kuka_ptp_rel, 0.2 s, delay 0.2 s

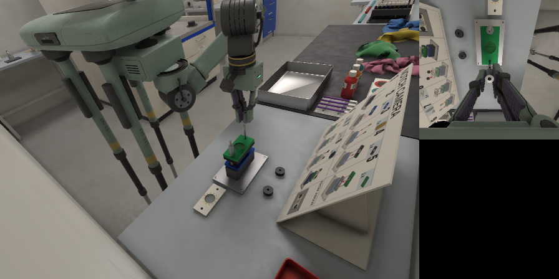R joints -61 116 57 125 50 100 23, 523 -70 188, 0 1 -100, -99 14 0, 13. Torso joints 611. Base. Camera 722 -529 532, -46 62 -64, 86 48 -16

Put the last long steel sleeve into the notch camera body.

PTP_REL {A1 0.06, A2 0.06, A3 0.13, A4 -0.01, A5 0.03, A6 -0.10, A7 0.01}
GRIP(8.9)
